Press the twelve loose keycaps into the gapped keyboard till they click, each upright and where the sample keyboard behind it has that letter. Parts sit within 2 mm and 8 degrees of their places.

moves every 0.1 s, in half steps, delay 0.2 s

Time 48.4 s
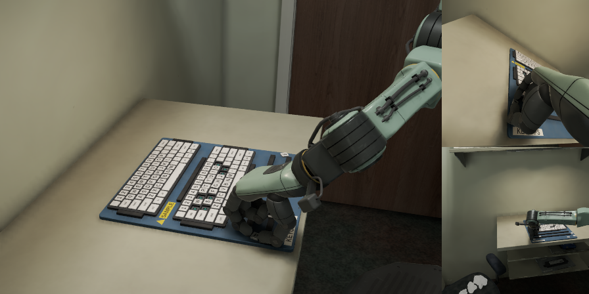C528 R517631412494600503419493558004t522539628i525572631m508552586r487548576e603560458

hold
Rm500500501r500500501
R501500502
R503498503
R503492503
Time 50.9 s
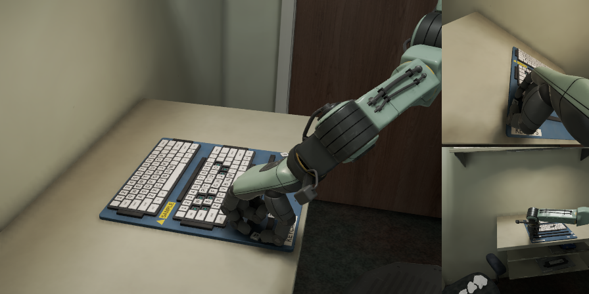C528 R517631411499600500417500556008t522537628i524576631m508552589r487548580e603560460

Rt500502500i500495500
Ri500495500
Rt500498500i500499500
Rt500501499i500498498m500500499r500500499
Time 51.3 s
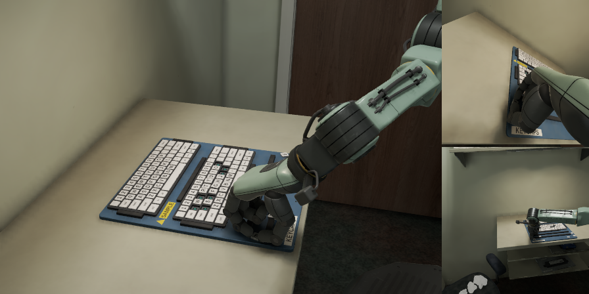C528 R517631411499600500417499556002t522540629i524570631m508552589r487548580e603560460

Rt501504498i501496497m500500497r500500497
Rt500507497i501493497m500500496r500500496
R500496500m500500496
R500490500t501507497m500500496r500500496
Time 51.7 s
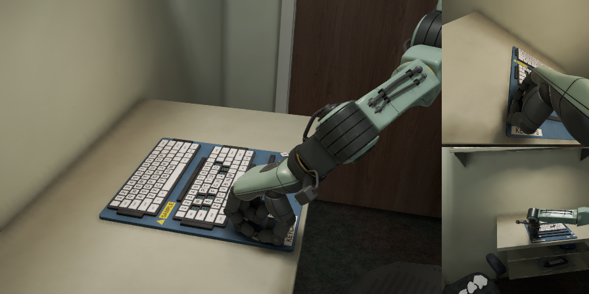C528 R517631411499600500417499556002t522539629i524569630m508552587r487548577e603560460

R500484500i501494497m500500496
R499480503500498500500m500500496r500500497
R496482518500484500500m500500496r500501497
R491486535499468498500
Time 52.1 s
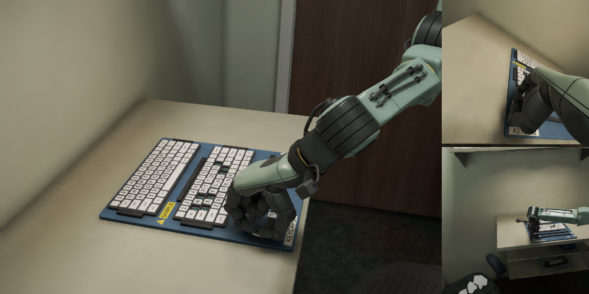C528 R517628411499600500417499556002t522539629i524568631m508552582r487548573e603560460

R487494551499456498500m500500496r500501497
R484500558500448500500
R484504560500446500500m500501498r500501497
R484502558500448500500
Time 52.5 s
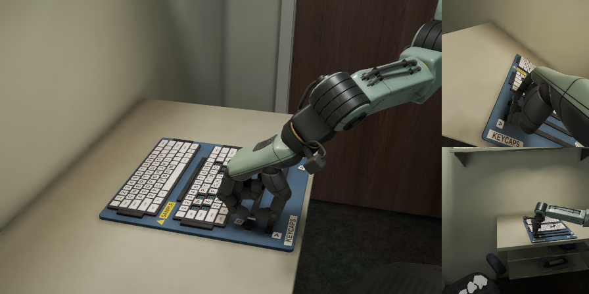C528 R515625420500600500405500532002t522539629i524568631m508552578r487550570e607567470

R484502554501450502500
R486502553501452502500m500501499r500501499
R486504553500454500500
R486502553500454500500
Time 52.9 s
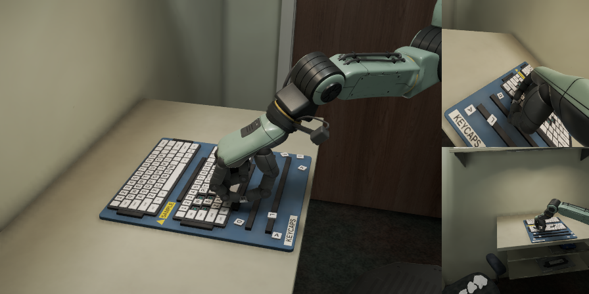C528 R511625432500600500400500493002t522539629i524568631m508553576r487550568e613572483

R485502551500454500500
R485502551500454500500
R485504551500452500500
R485504551500452500500
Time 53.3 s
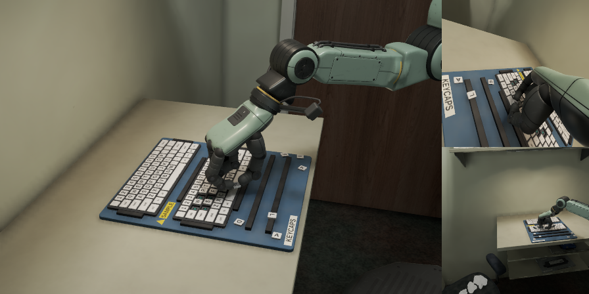C528 R507625445500600500411500455003t522539629i524568631m508554576r487551567e613574492

R486502553500452500500
R484502554500452500500
R484502554500450500500
R484506558499446498500
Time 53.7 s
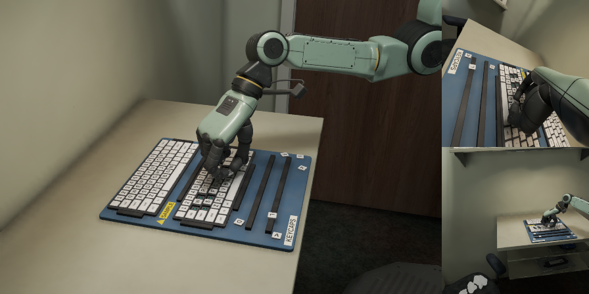C528 R505625455500600500430500429003t522539629i524568631m508554576r487551567e608573496

R482510561499444498500
R485514549500456500500
R492518532502472499500
R499514515502486499500
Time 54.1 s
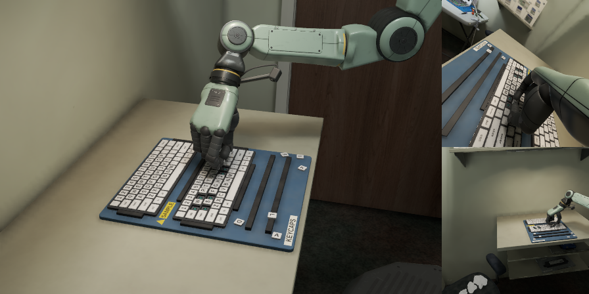C528 R501626468500600499463499407003t522539629i524568631m508554576r487551567e595567501

hold
hold
hold
R498502501
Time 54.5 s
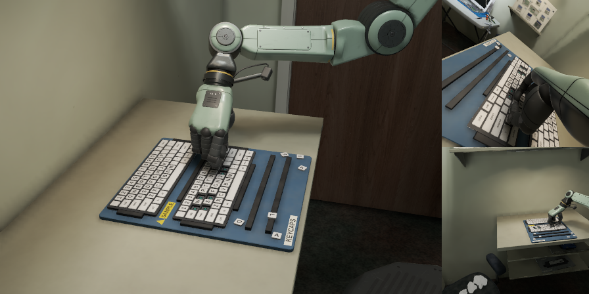C528 R501628471500600500472500404003t522539629i524568631m508554576r487551567e589564503

hold
R497504499
R497508499500502500500
R498508501500504500500
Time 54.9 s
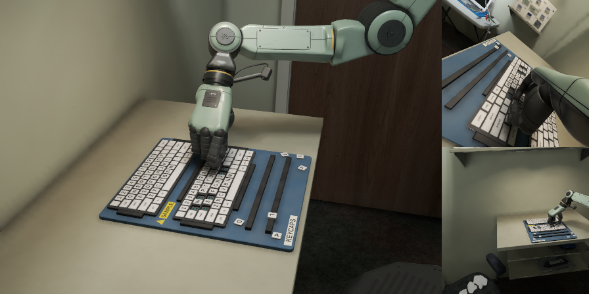C528 R500628471500600500472500404003t522539629i524568631m508554576r487551567e589564503

hold
Rt501504498i501497498
Rt500501500i500499500
Rt500499500i500501500
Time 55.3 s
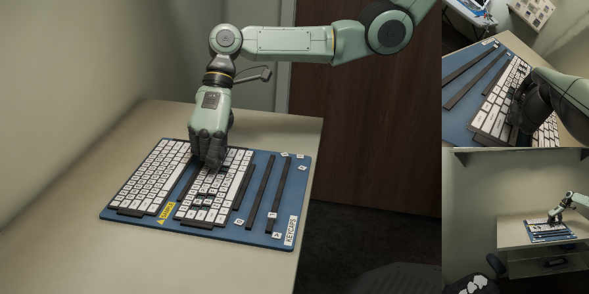C528 R500629471500600500470500405003t522539629i524568631m508554576r487551567e589564502

hold
Rt500498500i500502500
Rt500498500i500502500
Ri500503500
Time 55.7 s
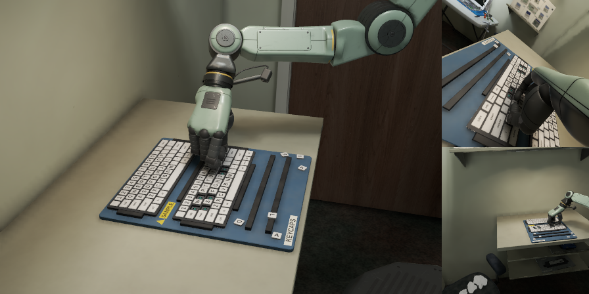C528 R500629471500600500470500405005t522538629i524570631m508554576r487551567e589564502

Ri499503500
Rt500501500i500501500
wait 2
R500496500
R504490501t500499500i499501500
R522484503500498500500t500497500i499505500m500499506r500498505
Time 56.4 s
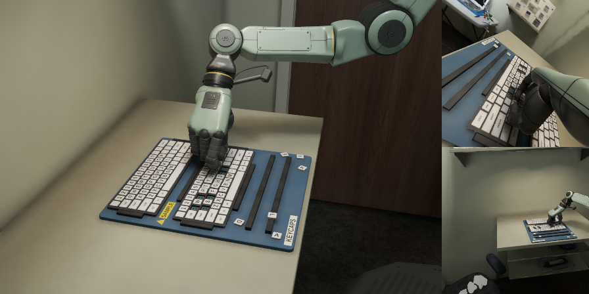C528 R500629471500600500470500405006t522538629i524572631m508554576r487551567e589564502

R546482510500496500500t500498500m500499507r500499506
R578488518500494500500m500500507r500499506
R606498526500490500500m500500507r500499507
R619504528499488498500m500500506r500499506
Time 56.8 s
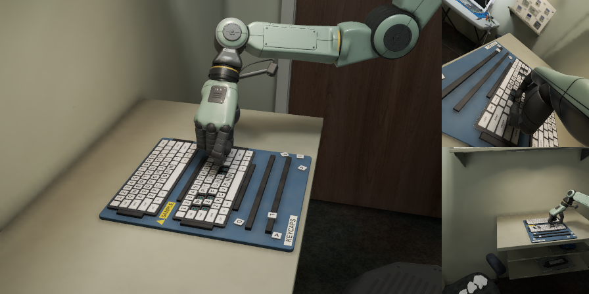C528 R505626472500600500472500404009t522536629i524576631m508553580r487550571e595567503

R618504526499490498500m500499505r500499505
R607506523501492497500m500500502
R593510520501492497500m500500502
R566512514499494498500
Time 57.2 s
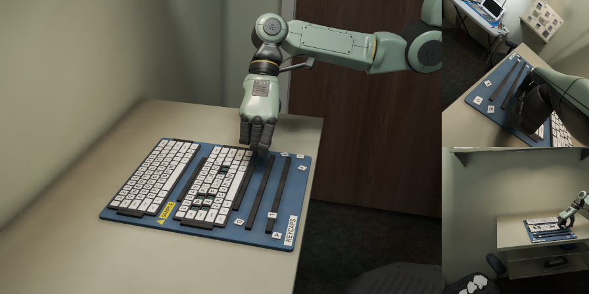C528 R532625478499600500479499402010t522536629i523577631m508552588r487549579e622577504

R539514508499496498500
R516510505
R505506503501498497500
R500502500
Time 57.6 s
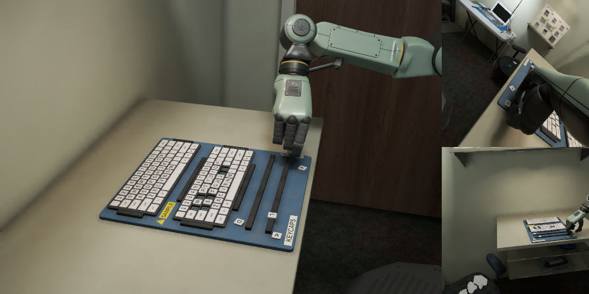C528 R544627481499600499483499401010t522536629i523577631m508553590r487548579e630578504

hold
hold
hold
R506514498
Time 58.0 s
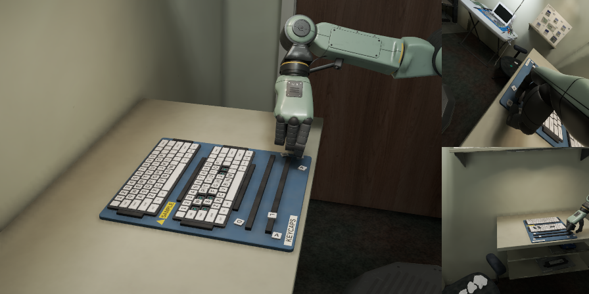C528 R545627481500600500483500401010t522536629i523577631m508553590r487548579e630578504

R509524497
R508522497
R502514499t500501500i500498500
R500510500t500505500i501495500
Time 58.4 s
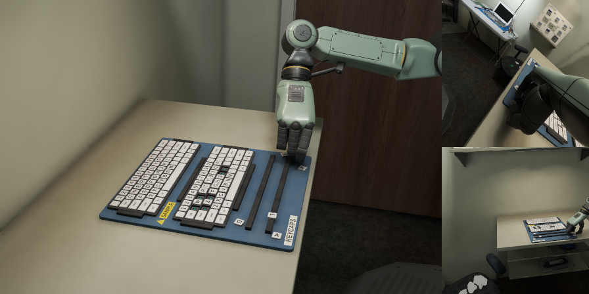C528 R546630480500600500483500401010t522536629i523577631m508553590r487548579e631578504

hold
R500504500i501495500
Ri500495500
Ri500495500
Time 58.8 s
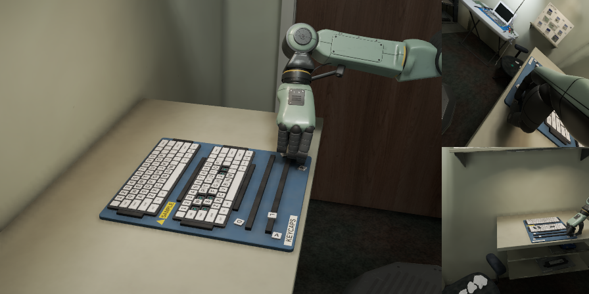C528 R546631480500600500483500401003t522540629i524572631m508553590r487548579e631578504

Rt500499500i500498500
Rt500501499i500498499m500500499
Rt501503498i501497498m500500496r500500497
R500502500t501505497i501495497r500500496
R500496500m500500496
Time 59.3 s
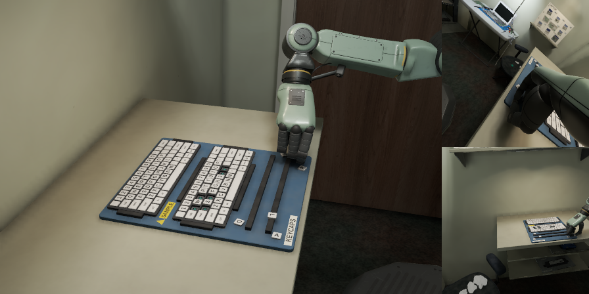C528 R546631480500600500483500401002t522540629i524569631m508553589r487548579e631578504

R500490500t500507497i501494497m500500496r500500497
R500484500m500500496r500500497
R497482499m500500496r500500497
R482480485500502500500m500500496r500501497
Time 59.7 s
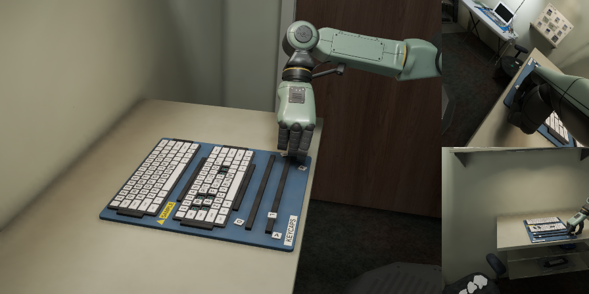C528 R546629480500600500483500401002t522540629i524569631m508553584r487549575e631578504

R464484468m500500496r500501497
R437492445499502498500
R414498425500504500500m500501497r500501497
R405500418500506500500
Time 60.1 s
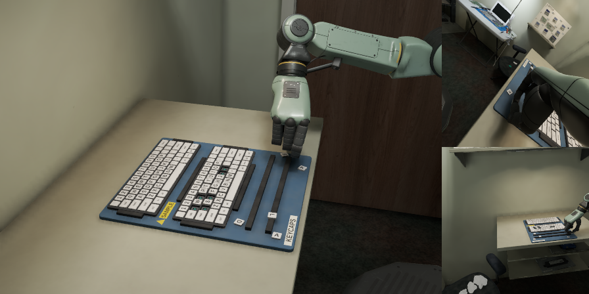C528 R540625475500600500482500402002t522540629i525569631m508553579r487549571e628578504

R404502416
R404502416499504503500t501507497r499502498
R405500418497506503500
R411500424497506503500
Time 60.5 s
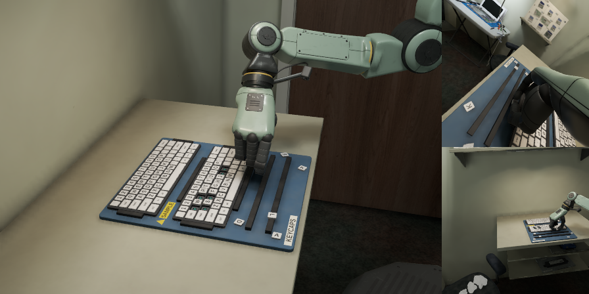C528 R520625457501600501480501402003t522540629i525569631m508554576r487550568e608573499

R417500429499504503500
R428502437499504503500
R441506448
R449508456499502503500
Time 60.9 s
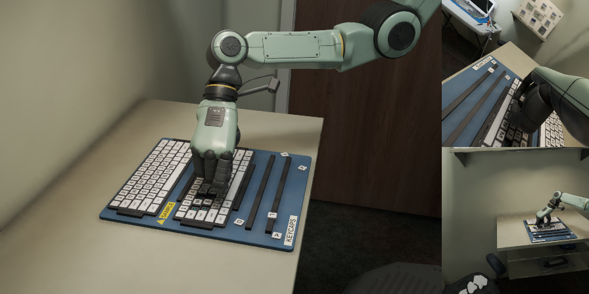C528 R501625441501600500476501403002t522540629i525569631m508554576r486552567e588562491

R459512465499502503500
R468518475
R483516487
R492506496501502502500
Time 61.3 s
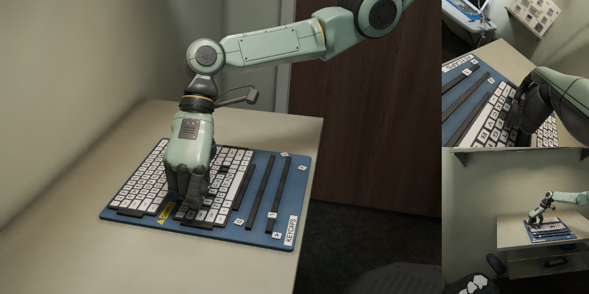C528 R491627431501600500475500403002t522540629i525569631m508554576r486552567e574550485

hold
hold
R501506502498506501500
R498510501498512501500
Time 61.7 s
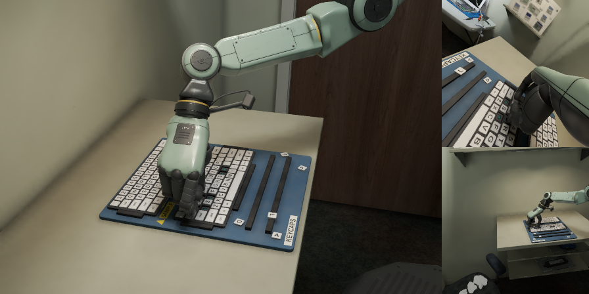C528 R489628430500600500474500403002t522540629i525569631m508554576r486552567e571546483

hold
Rt501505498i501495498
Rt500502499i500498499
Rt500499500i500501500
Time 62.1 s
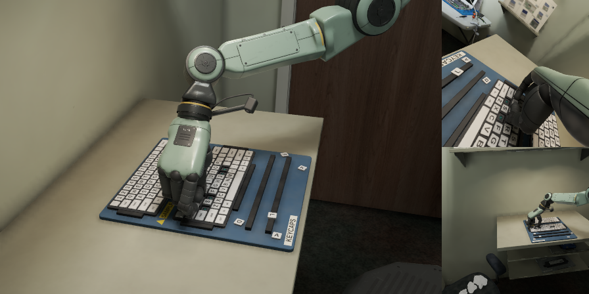C528 R489629430500600499469499405002t522540629i525569631m508554576r486552567e573548483

hold
Rt500498500i500502500
Rt500498500i499504500m500499504r500498504
Rt500499500m500500507r501497507
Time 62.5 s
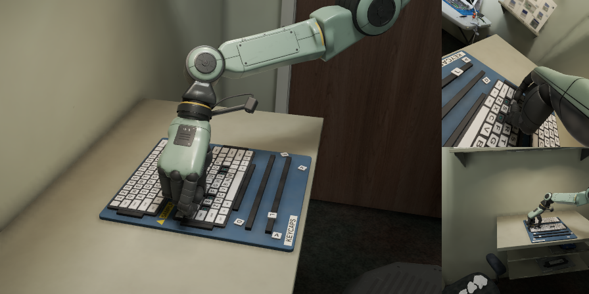C528 R489629430500600499469499405004t522539629i525570631m508554576r486552567e573548483

Rt500501500m500500507r501497509
Rm500500507r501498508
Rm500499506
Rr500500503
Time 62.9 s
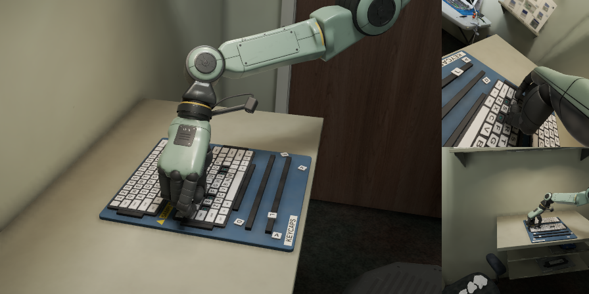C528 R489629430500600499469499405006t522539629i524574631m508553584r487548576e573548483

hold
Rm500500502
Rr500500501
R498496501
R504492499502502499500t500498500i500502500
R524492490502504499500t500497500i499503500
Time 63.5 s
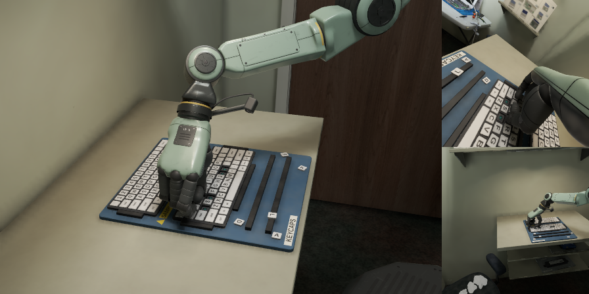C528 R489629430500600499469499405005t522539629i524574631m508552589r487548579e573548483

R546494478500506500500i500503500
R557492475500508500500
R557494475500508500500
R558502472500508500500
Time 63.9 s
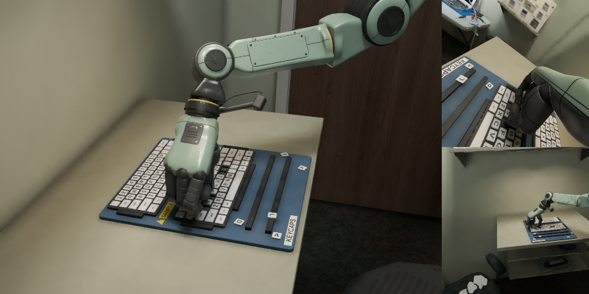C528 R495626427500600500465500406009t522537629i523577631m508552590r487548580e584558484

R556510473500508500500
R536510482
R513504494
hold
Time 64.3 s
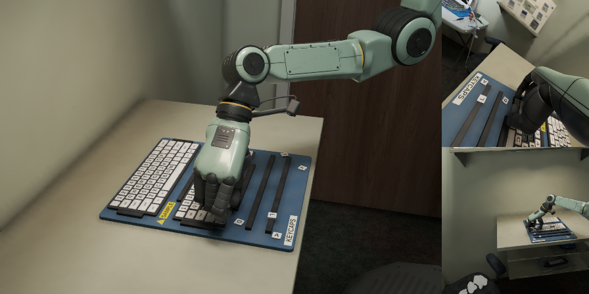C528 R506626422500600500460500408009t522536629i524577631m508552590r487548580e594564484

hold
hold
R500502500
R504508499
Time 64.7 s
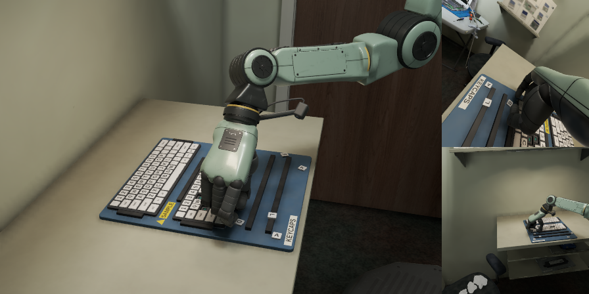C528 R508627421500600500460500408009t522536629i524577631m508552590r487548580e595565484

R507518496
R507524496
R504520499
R500512500t500503500i500496500
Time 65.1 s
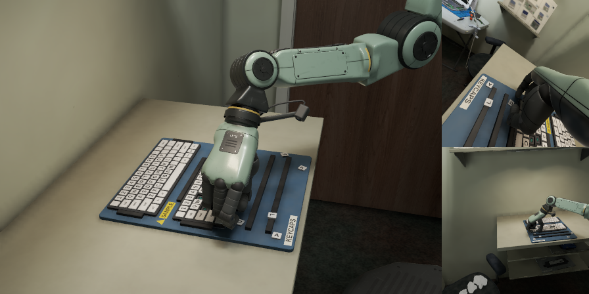C528 R509628421500600500460500408009t522536629i524577631m508552590r487548580e595565484

R500508500t500505500i500495500
Ri500495500
Ri501495500
Ri501495500
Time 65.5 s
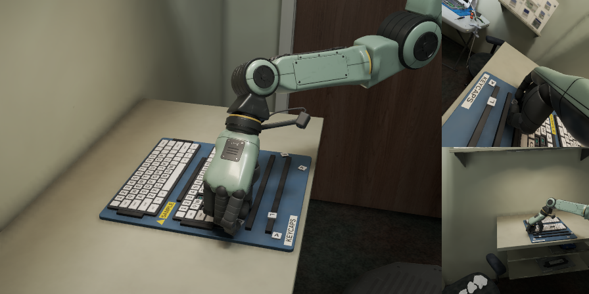C528 R509631421500600500460500408005t522539629i524574631m508552590r487548580e595565483

Rt500502500i500495500
Rt501499499i500499499
Rt501502498i501497497m500500498r500500498
Rt501504497i501495496m500499496r500500496
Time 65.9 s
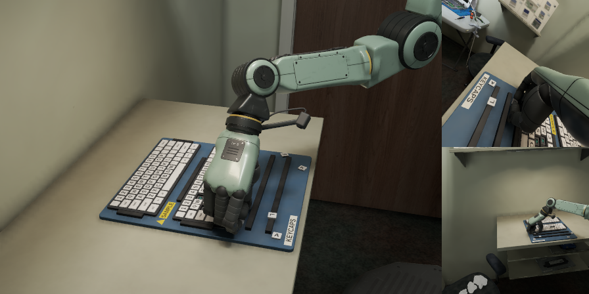C528 R509631421500600500460500408001t522541629i524570632m508552590r487548580e596565483

R498500501
R500494500t501506498i501495498m500500496r500500496
R500486500m500500496r500500497
R500482500m500500496r500500497
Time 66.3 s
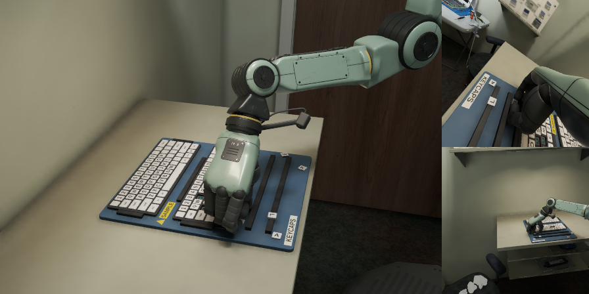C528 R509631421500600500460500408002t522540628i524569630m508552586r487548576e596565483

R500480500500508500500i501494498m500500496r500500497
R503482501499522498500
R505486503500536500500m500500496r500501497
R507494502500548500500
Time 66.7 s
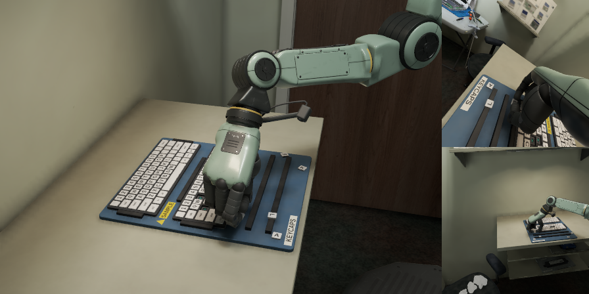C528 R509627421500600500458500409001t522540629i525569631m508552581r487548573e597566484

R507500502500554500500
R505502503501556502500m500501498r500501498
R505504503501556502500
R507504502500554500500
